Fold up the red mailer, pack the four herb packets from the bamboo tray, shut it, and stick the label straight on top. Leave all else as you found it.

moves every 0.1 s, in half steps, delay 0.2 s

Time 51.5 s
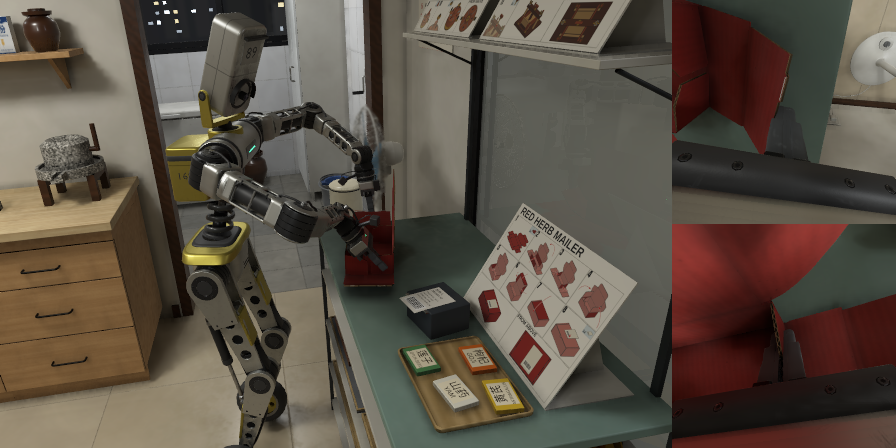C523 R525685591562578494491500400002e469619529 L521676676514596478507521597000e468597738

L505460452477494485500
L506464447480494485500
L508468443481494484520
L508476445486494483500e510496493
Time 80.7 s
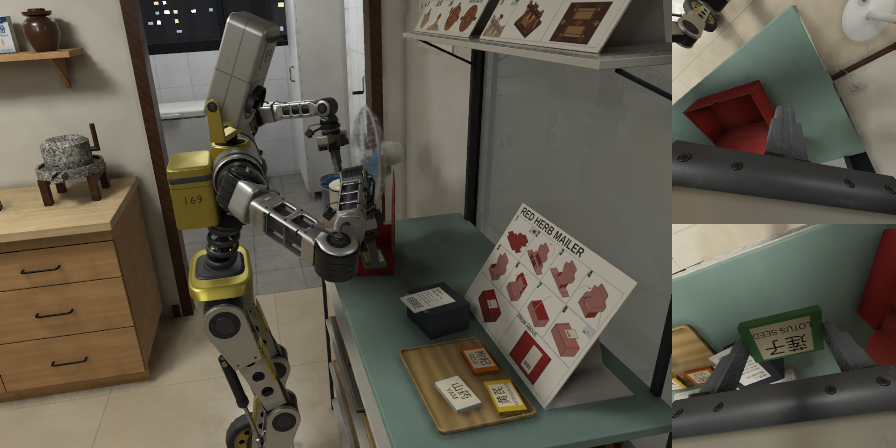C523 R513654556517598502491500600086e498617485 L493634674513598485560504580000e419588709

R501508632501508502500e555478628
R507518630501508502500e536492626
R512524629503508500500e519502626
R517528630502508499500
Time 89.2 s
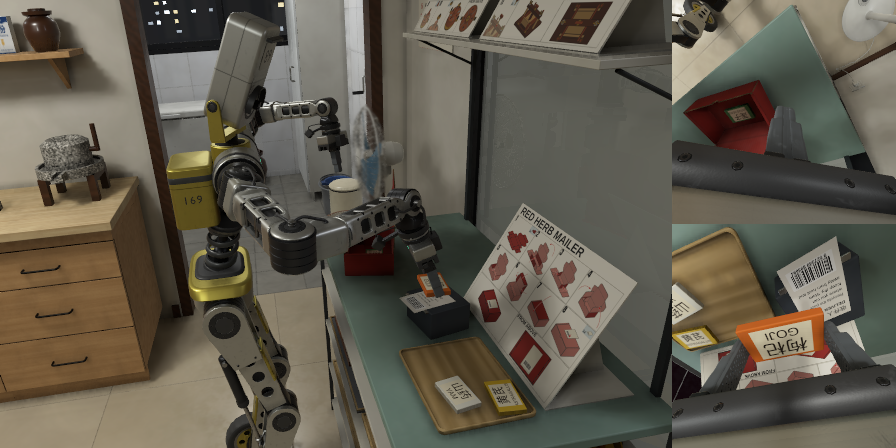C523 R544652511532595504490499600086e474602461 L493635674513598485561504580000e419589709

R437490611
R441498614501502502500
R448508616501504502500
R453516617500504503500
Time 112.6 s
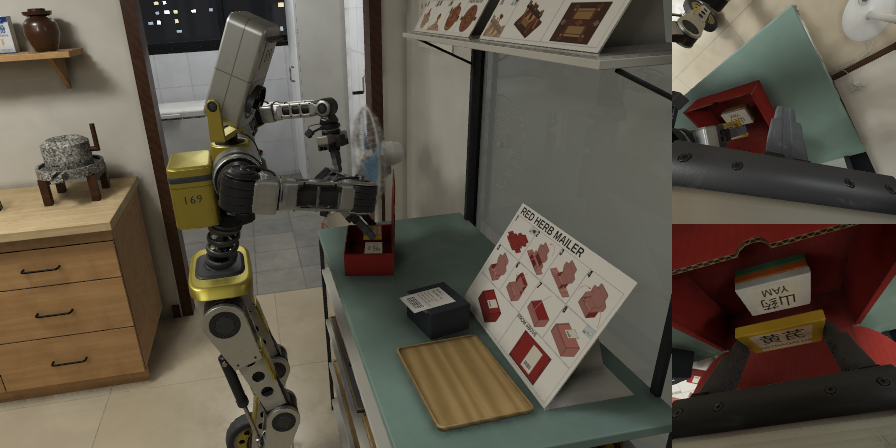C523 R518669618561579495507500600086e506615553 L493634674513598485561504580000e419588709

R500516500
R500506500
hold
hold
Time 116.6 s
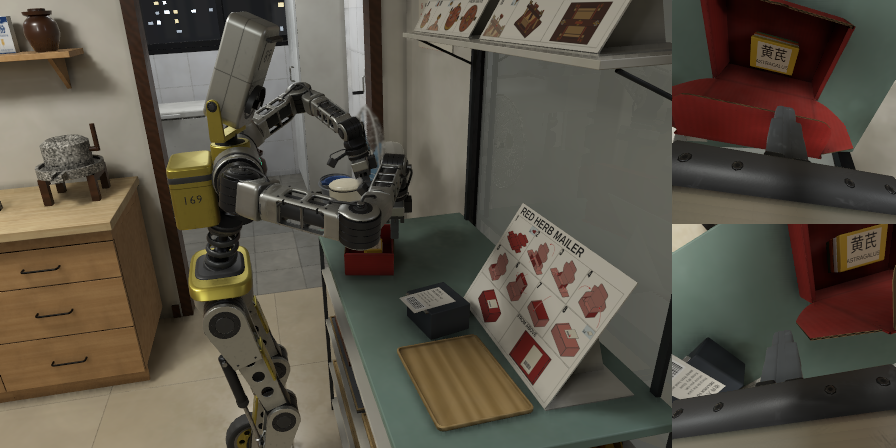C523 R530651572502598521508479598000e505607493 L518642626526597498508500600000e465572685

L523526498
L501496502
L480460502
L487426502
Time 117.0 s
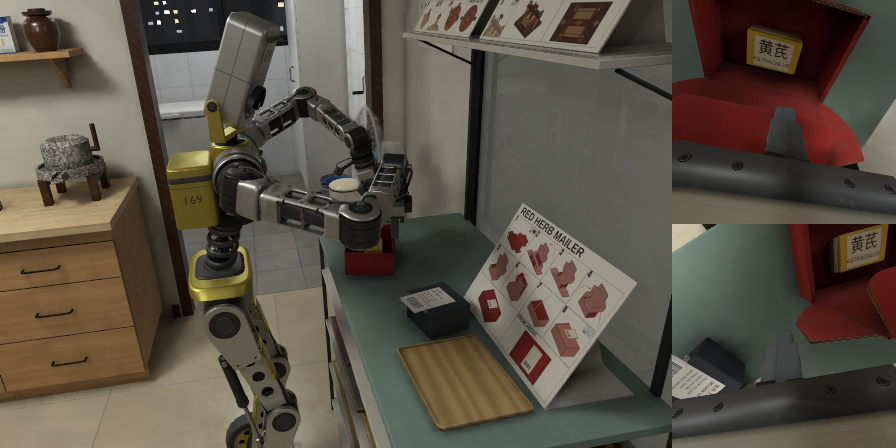C523 R530651572502598521508479598000e505607493 L522647625526597498508500600000e468575684

L503412505e482462498
L505434538496500505500
L494466573493500510500
L493488593490500514500
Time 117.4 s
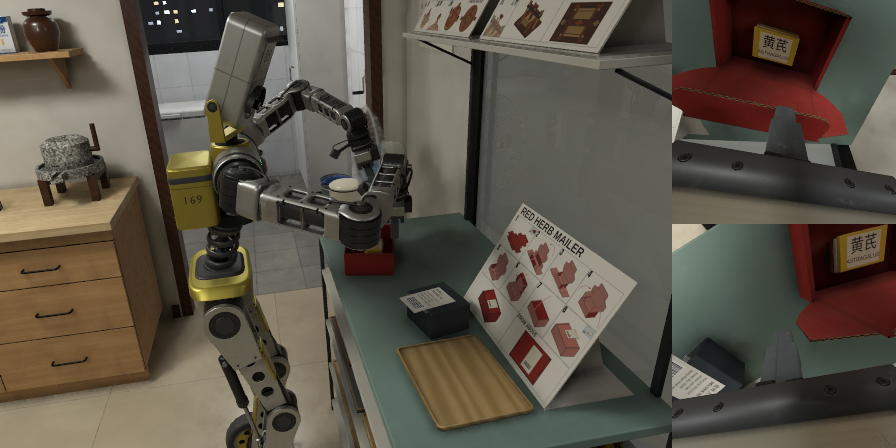C523 R530651571502598521508479597000e505607493 L521631629525597497508501600000e462569686

L499496594490502514500
L506508591492502513500e468522530
L515518590492502513500e481520518
L528534581492500513500
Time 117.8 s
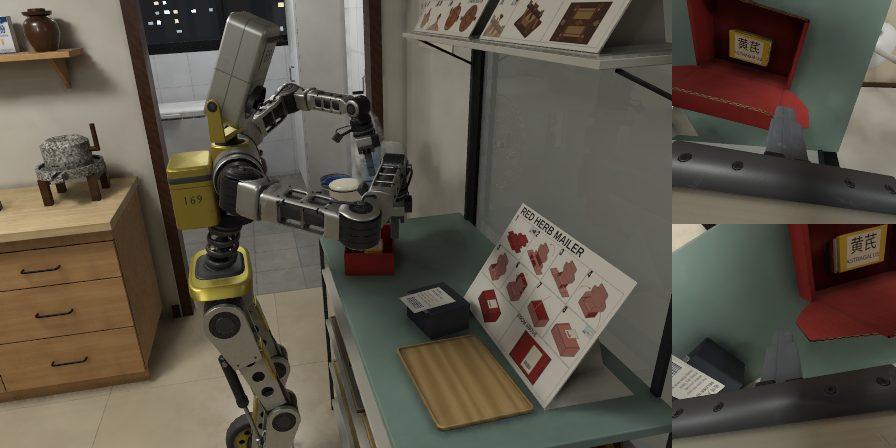C523 R530651572502598521508479598000e505607493 L520630647516598491508508599000e455574694

L538548566492500513500
L546562541492502513500
L552570517493502510500
L547566501494500509500
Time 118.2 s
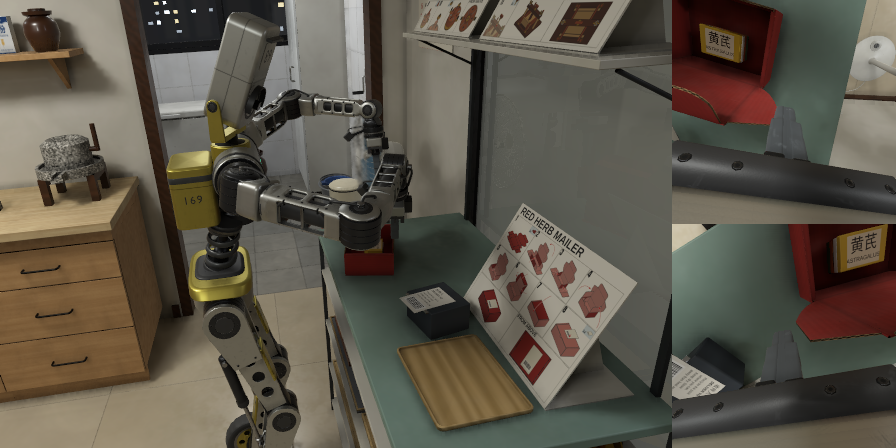C523 R530651572502598521508479598000e505607493 L528640663504598483508516598000e457581695

L537552490496500508500
L521528492
L507508495
L502500499499500498500
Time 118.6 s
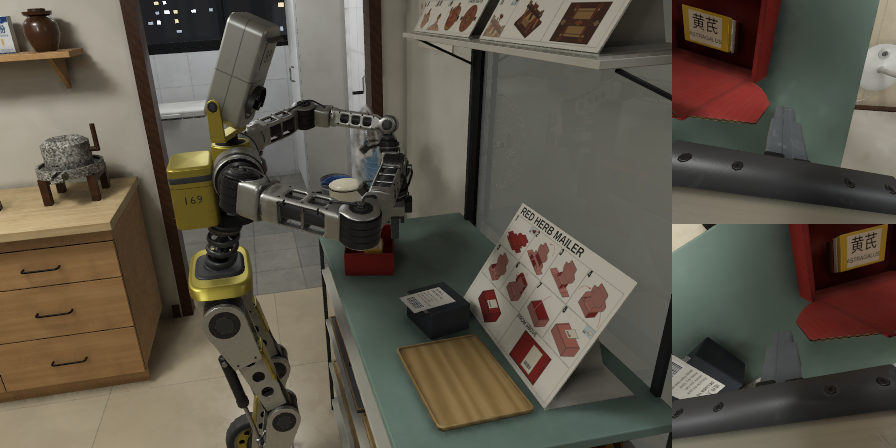C523 R530651572502598521508479598000e505607493 L536651663498598480507520598000e467588688

L500500500
hold
R500500503 L500500497
R499500513 L505500487500502500500
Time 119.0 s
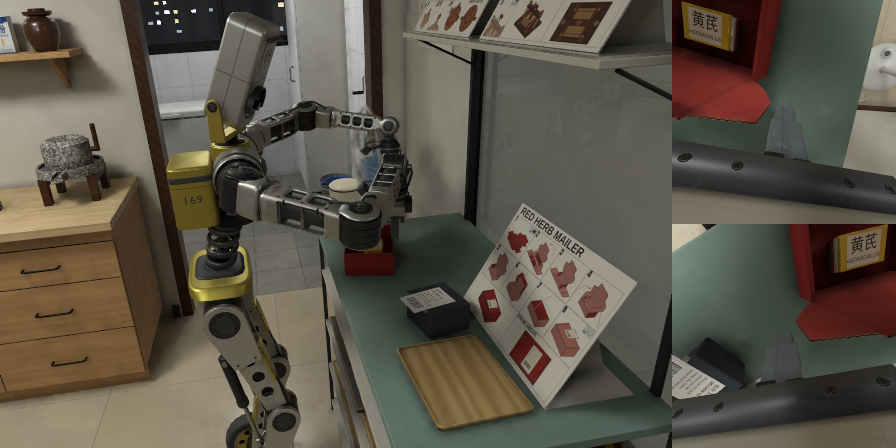C523 R530651572502598521508479598000e505607493 L536651663499598479507521598000e467588688

R497500524500502500500 L505500477e513492488
R488500521 L495500479501502502500
R478500514 L482500488500502500500
R469500512504500499500 L468500493496500501500
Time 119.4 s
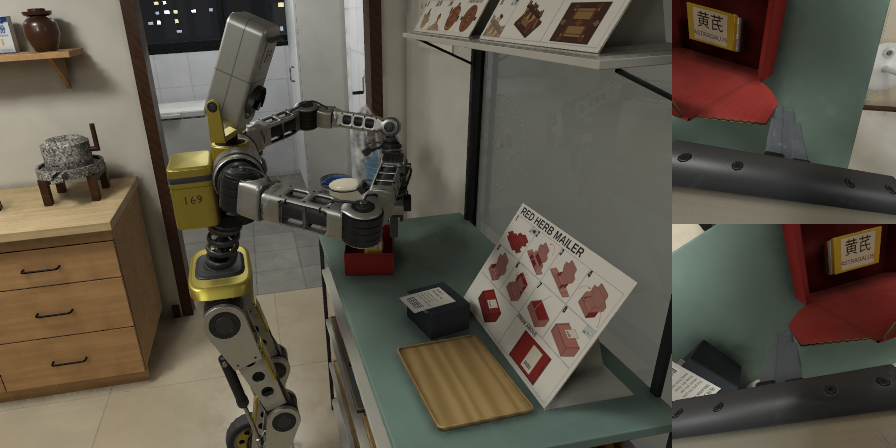C523 R530651575502598521509479597000e506607495 L537651659498598479508521597000e468588687

R466502517509500499500 L462500488491500501500
R462502530514500500500 L459500477486500500500
R460500541519498499500 L456500463481502501500
R465500557520498498500 L458500449480502502500
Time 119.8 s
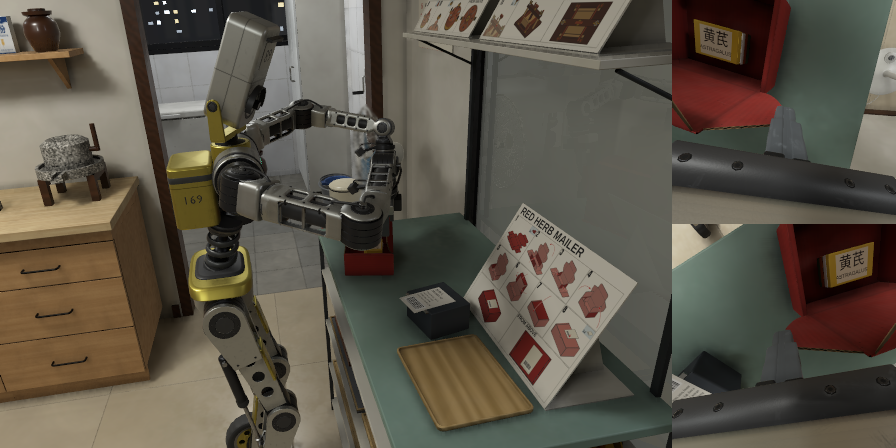C523 R522651578502597525509475596000e505609495 L529651658498597475508525596000e462587693

R472502564522500499500 L463500441480500502500
R489502567520500500500 L479500436480500502500e493506505
R501502556517500500500 L492500444481500501500e505502497
R503500510506500498500e500498500 L502500489496500501500e502500499
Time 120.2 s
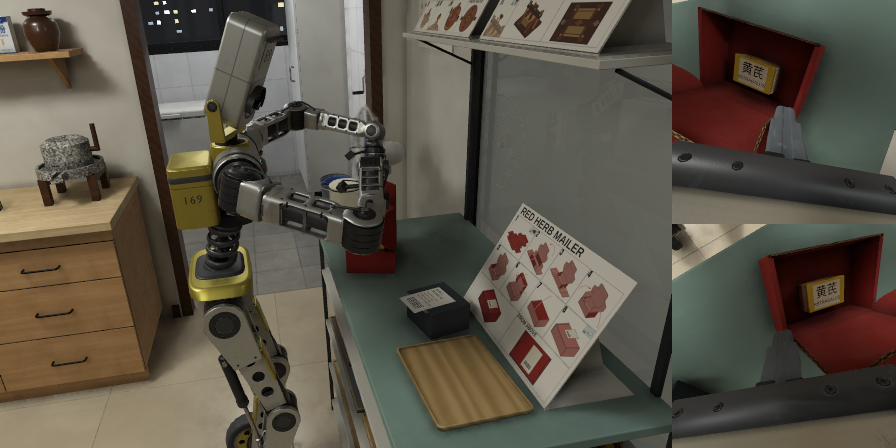C523 R517651591503592539508461592000e506613499 L521651646497592461508539592000e458589696

R498498460493500500500 L504498539507500500500
R495496427486500500500 L505496573514500500500
R496496419484500502500 L509496582516500498500
R519488444485506503500 L527488552514494500500
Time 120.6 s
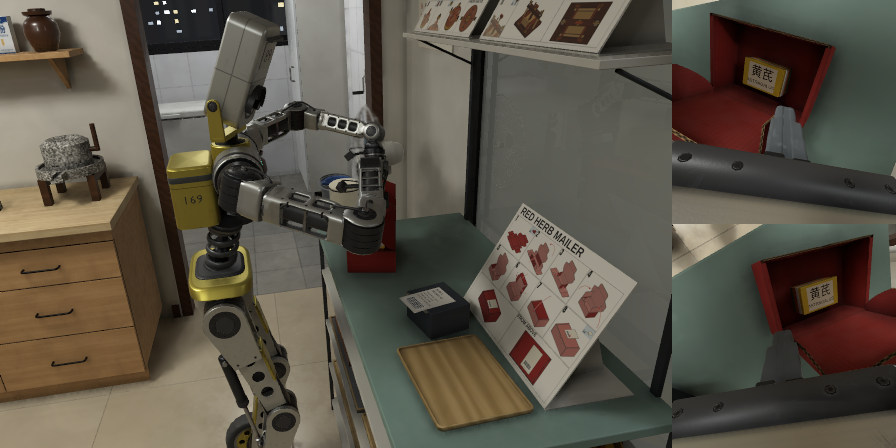C523 R517651588504592538508462592000e506612498 L522651649497592462508538592000e458589696

R543482477489510505500 L546482516512490503500
R554480493490512507500 L555480498511488505500e550480459
R552480500491512504500 L551480493510488503500
R532486521494508502500 L529486475506492501500
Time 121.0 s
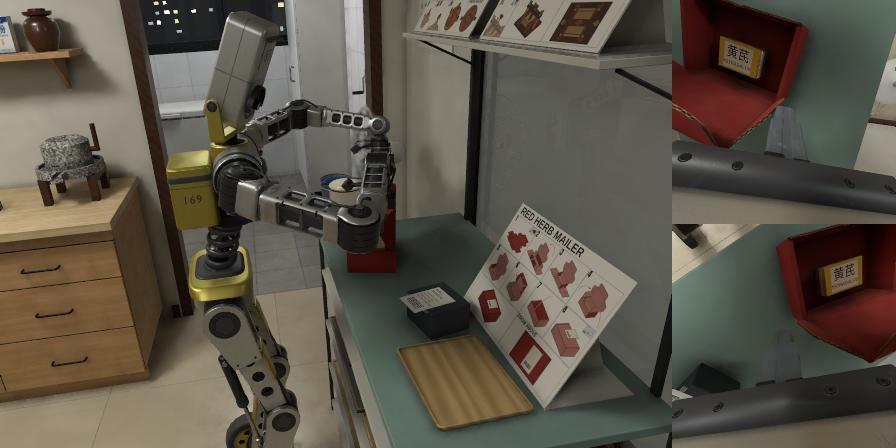C523 R524648578502596528515472595000e505608494 L531648657497596472502528596000e463587692

R512496538 L507496458
R502500530 L498500470
R501500512
hold
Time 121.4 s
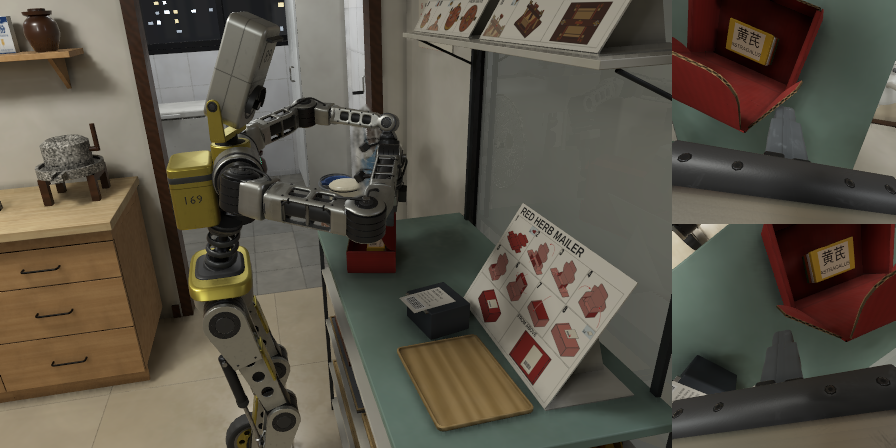C523 R528646583502597526519475595000e508607500 L534646652497597474498526597000e467585688

hold
R500500490500502500500 L506500523500502500500
R500500486500504500500 L514500540
R501500504500504500500 L511500519500502500500
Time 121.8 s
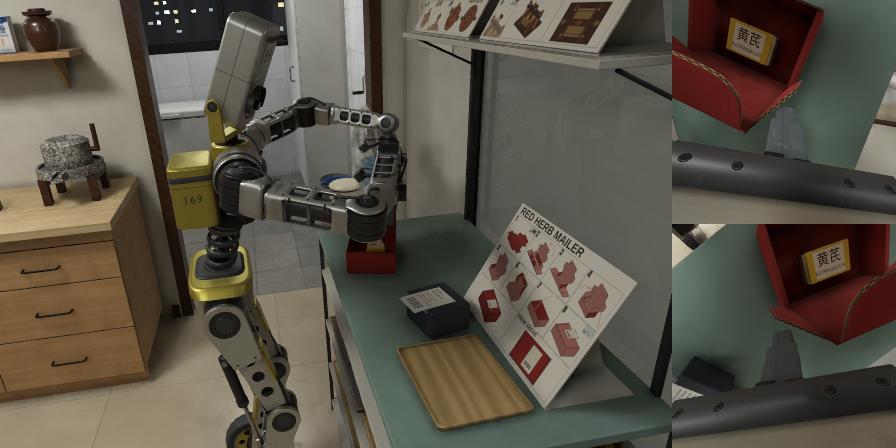C523 R528646583502597526519474595000e508607501 L535646653498597474499526597000e467585688

R503502528 L507502485500504500500
R503502525 L503502480
R501500509
hold
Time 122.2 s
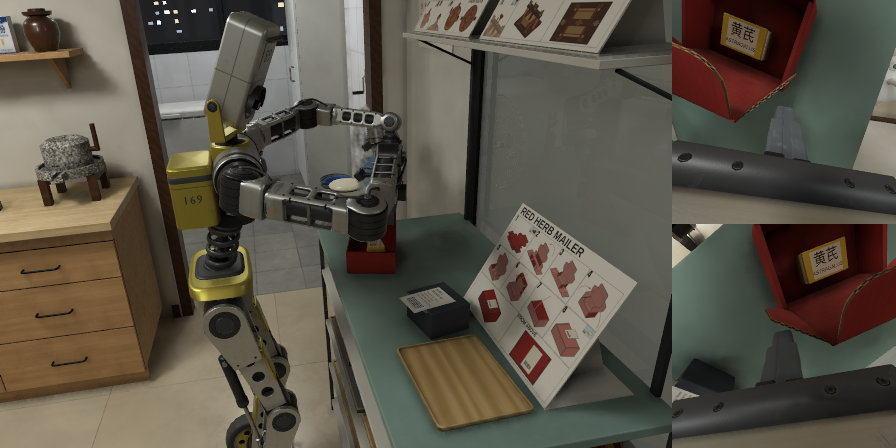C523 R529646586503597525521475594000e509607503 L536646653497597474501526597000e469586686

hold
R503500518e505494514 L497500482
R504500534e509494530 L496500466
R502498538e510494535 L496500464
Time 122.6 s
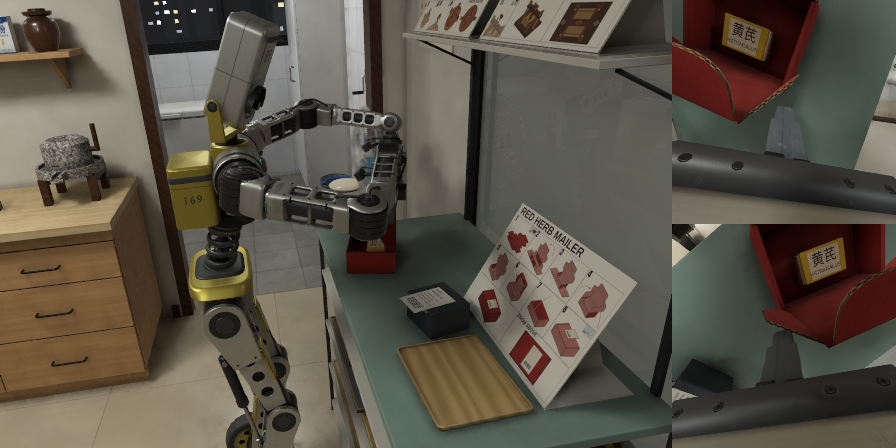C523 R529646586503597525521475594000e509607503 L536646653497597474500526597000e469586686

R499500533 L492500469
R479506522 L474506481e487492512
R457510511 L454512494
R445518510 L444520498
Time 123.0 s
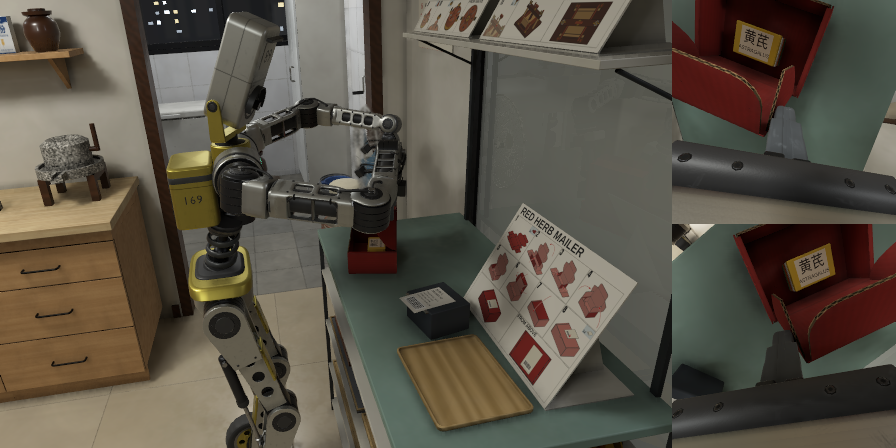C523 R528646593503597525521475594000e511606510 L534646647498597475500525597000e468585686

R447524511 L446526500
R451532511 L450534499
R453538509 L453540499
R457544509 L457546499
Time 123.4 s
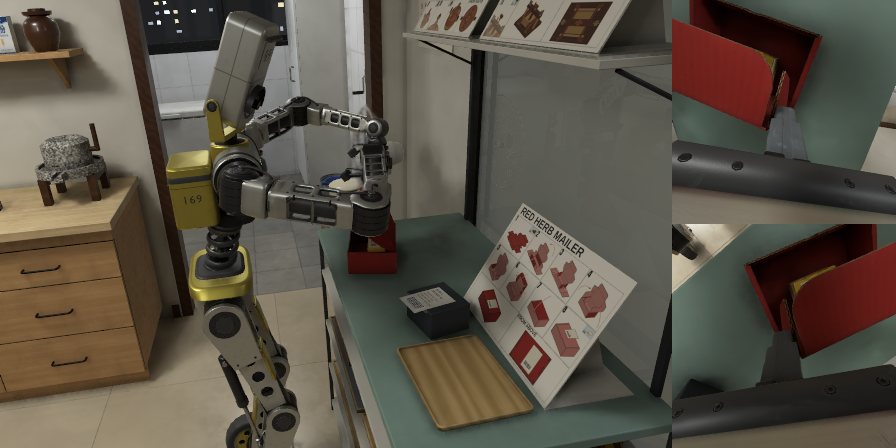C523 R517651595503597525521475594000e511608510 L522650648498597475500525597000e460585694

R463546510 L463548500e477510516
R469550508 L467552499
R473550510 L472554498
R479552508 L476558497
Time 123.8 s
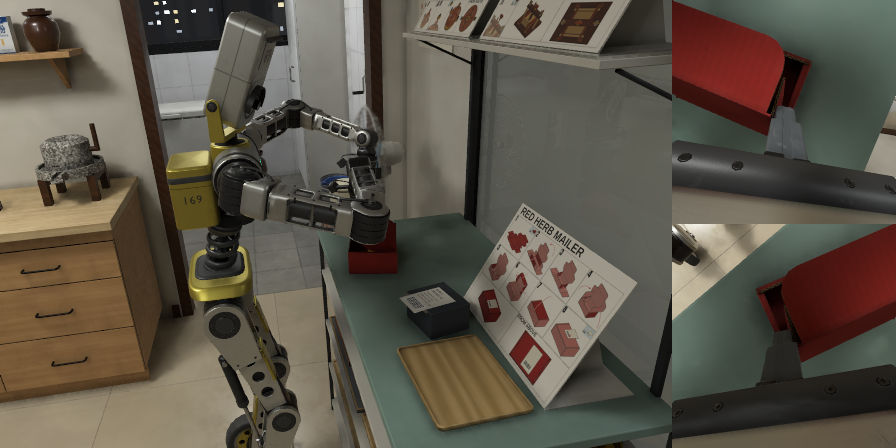C523 R508660595503597525521475595000e510614510 L514659648498597475500525597000e455588697

R485548506 L482556498
R492524503 L490528500
R501494502 L500494500
R508468497e505478494 L508470501
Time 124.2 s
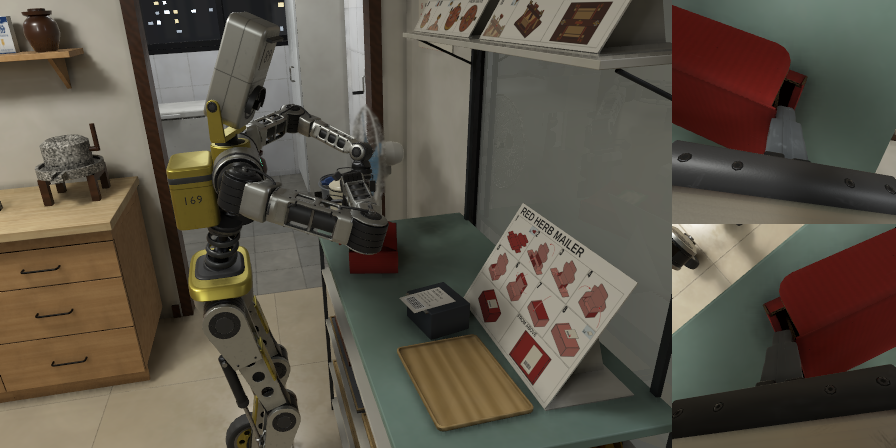C523 R505669596503597525521475595000e508619510 L511669649497597475500525597000e454592699

R516456491e506470491 L515458504
R521454478 L523454518
R518460467 L524458527
R513476476 L517474520
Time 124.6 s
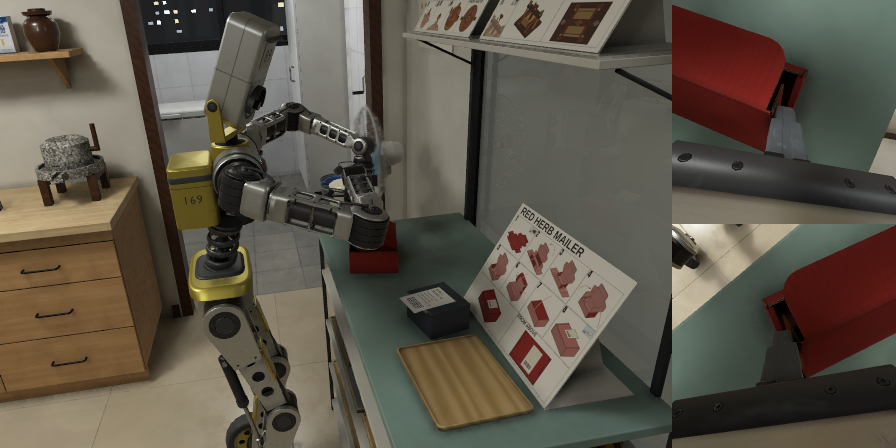C523 R507661594503597525521475594000e509614508 L514661650497597475501526597000e454589698

hold
hold
hold
R505494489510498500500 L503486510504520495500
